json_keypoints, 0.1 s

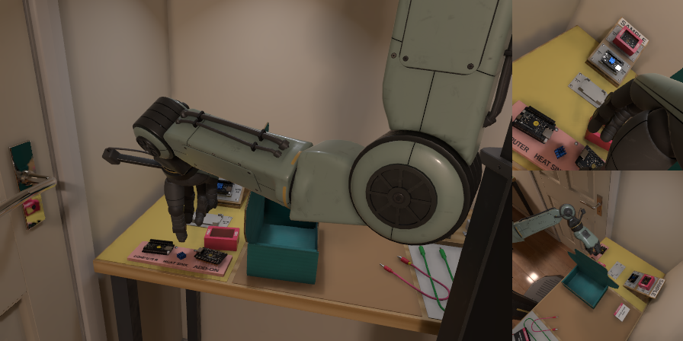R 342 -330 97, 0 0 -100, -22 -97 0, 45, tips 19 24 149, 31 88 150, 8 88 149, -14 49 80. Base. Camera 241 318 472, -4 -93 -37, -100 3 4
{"arm": {"points": [342.3, -329.6, 216.6, 349.7, -298.4, 96.6, 335.3, -361.4, 96.7], "thumb": [19.2, 24.4, 148.6], "index": [31.1, 88.3, 150.3], "middle": [8.1, 87.8, 149.5], "ring": [-13.5, 48.6, 80.1]}, "base": [0.0, 0.0, 0.000]}

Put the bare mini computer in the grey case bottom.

{"arm": {"points": [377.2, -350.9, 202.4, 384.1, -319.4, 82.3, 371.0, -383.0, 82.5], "thumb": [19.2, 24.1, 148.6], "index": [31.2, 88.5, 150.3], "middle": [8.0, 87.4, 149.2], "ring": [-13.5, 48.1, 79.9]}}
